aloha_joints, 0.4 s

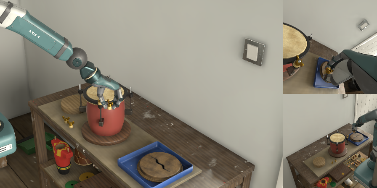R joints 26 1 128 13 0, 475 -188 256, 0 0 -100, 90 -44 0, 12, tips 15 32 124, 24 60 125, 6 60 125. Torso joints 619. Base. Camera -288 -1314 1029, 56 68 -47, 78 -62 2
[0.459, 0.022, 2.242, 0.228, -0.003, 0.13, 0.015, 0.032, 0.124, 0.024, 0.060, 0.125, 0.006, 0.060, 0.125, 0.619, 0.000, 0.000, 0.000]

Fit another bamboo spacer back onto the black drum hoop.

[0.317, 0.138, 2.026, 0.329, 0.001, 0.01, 0.016, 0.040, 0.122, 0.023, 0.055, 0.124, 0.006, 0.056, 0.124, 0.619, 0.000, 0.000, 0.000]
